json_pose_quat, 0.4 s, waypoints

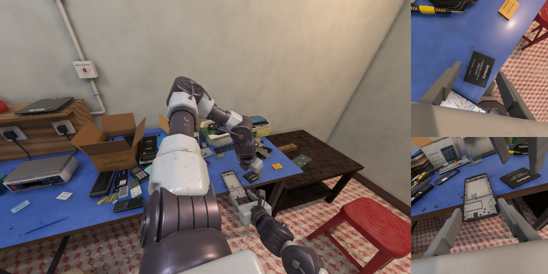R 329 429 12, 0 92 -39, 100 0 0, 75. L 435 514 39, 41 16 -90, 37 -93 0, 74. Camera 78 90 579, 22 80 -55, 96 -27 0
{"right": {"position": [0.329, 0.429, 0.012], "rotation": [0.391, -0.590, -0.589, -0.390], "gripper": 0.075}, "left": {"position": [0.435, 0.514, 0.039], "rotation": [0.040, -0.957, -0.183, -0.221], "gripper": 0.074}}

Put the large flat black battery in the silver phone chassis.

{"right": {"gripper": 0.068}, "left": {"position": [0.449, 0.516, 0.028], "rotation": [0.030, -0.966, -0.130, -0.222]}}
